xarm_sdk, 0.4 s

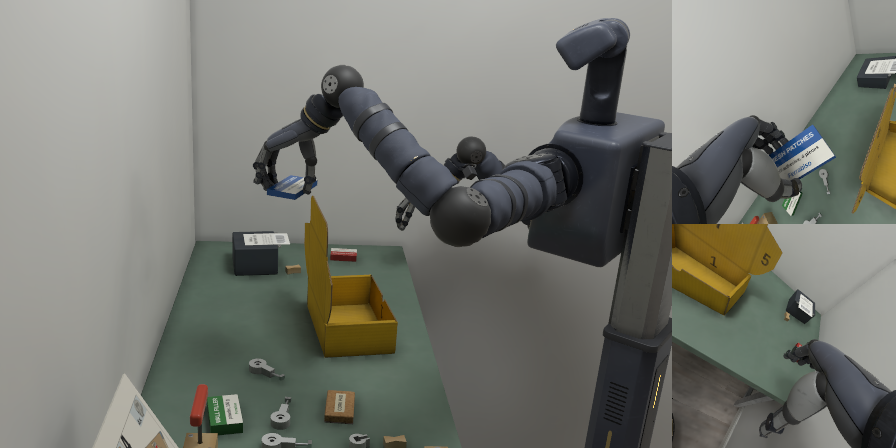R 458 -28 985, 0 0 -100, 77 64 0, 96, tips 15 -12 123, 21 102 125, 4 106 126, -12 106 121, -28 102 103. L 412 544 1233, 0 0 -100, -96 -28 0, 53, tips 15 -10 124, 21 -78 125, 4 -79 125, -13 -78 121, -28 -90 109. Base. Camera -512 1587 1678, 57 -74 -35, -78 -62 4
right.set_servo_cartesian([457.7, -28.2, 984.6, -179.9, -0.1, 129.8])
right.set_gripper_position(850)
right.move_thumb(14.9, -12.2, 122.9)
right.move_index(20.7, 102.5, 125.3)
right.move_middle(3.8, 106.2, 125.5)
right.move_ring(-12.1, 106.4, 121.3)
right.move_little(-27.7, 102.1, 103.1)
left.set_servo_cartesian([412.1, 543.7, 1233.1, 179.9, 0.2, -73.6])
left.set_gripper_position(471)
left.move_thumb(15.3, -10.3, 124.4)
left.move_index(20.8, -78.2, 125.5)
left.move_middle(4.1, -78.7, 124.9)
left.move_ring(-12.6, -78.1, 121.3)
left.move_little(-27.6, -90.3, 108.9)
base.move(0.0, 0.0, 0.0)

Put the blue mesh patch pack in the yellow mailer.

right.set_servo_cartesian([457.8, -28.3, 984.7, -179.9, -0.1, 129.8])
right.move_thumb(14.9, -12.1, 123.5)
right.move_index(21.2, 105.9, 124.2)
right.move_middle(3.8, 106.3, 125.5)
right.move_ring(-12.0, 106.5, 121.3)
right.move_little(-27.6, 102.3, 103.0)
left.set_servo_cartesian([393.7, 480.5, 1234.5, 179.9, 0.0, -90.8])
left.set_gripper_position(338)
left.move_thumb(15.3, -21.9, 123.5)
left.move_index(20.7, -71.1, 124.8)
left.move_middle(4.1, -76.0, 124.4)
left.move_ring(-12.5, -76.0, 120.9)
left.move_little(-27.4, -90.4, 108.9)
base.move(-0.1, 0.0, 0.0)
